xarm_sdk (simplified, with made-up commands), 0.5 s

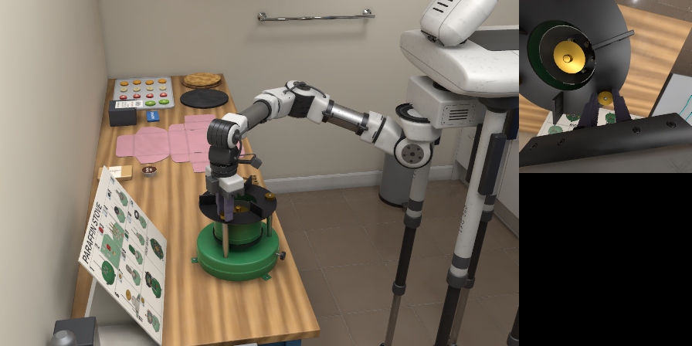R 803 128 981, 0 0 -100, -40 92 0, 24. Base. Camera 953 1335 1768, -17 -86 -48, -98 19 1
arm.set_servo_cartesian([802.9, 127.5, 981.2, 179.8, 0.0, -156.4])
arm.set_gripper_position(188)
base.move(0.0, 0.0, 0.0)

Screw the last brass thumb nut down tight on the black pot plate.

arm.set_servo_cartesian([804.1, 128.3, 978.1, 179.9, 0.0, -224.8])
arm.set_gripper_position(2)
base.move(0.1, 0.0, 0.0)
